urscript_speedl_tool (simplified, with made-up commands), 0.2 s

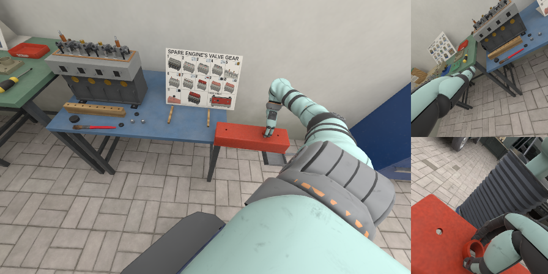R 340 569 465, 7 100 -1, -31 2 -95, 24, tips 13 21 104, 20 57 105, 4 58 106. L -510 286 9, 0 100 0, 47 0 -88, 25, tips 46 -87 63, 22 -120 82, 4 -129 85. Base. Head -40 48. Camera 1370, 6 80 59, 100 -7 0

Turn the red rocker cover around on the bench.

right: speedl(in_tool([0.024, 0.132, -0.004, -0.04, 0.01, 0.57]), a=5)
right: rq_move(226)
right: set_thumb([0.000, -0.005, 0.005])
right: set_index([-0.002, 0.005, 0.001])
right: set_middle([0.000, 0.000, 0.000])
left: speedl(in_tool([0.000, 0.000, 0.000, 0.00, 0.00, 0.00]), a=5)
left: rq_move(177)
left: set_thumb([0.000, 0.000, 0.000])
left: set_index([0.000, 0.000, 0.000])
left: set_middle([0.000, 0.000, 0.000])
set_base([0.000, 0.000, 0.00])
set_head([0.00, 0.00])
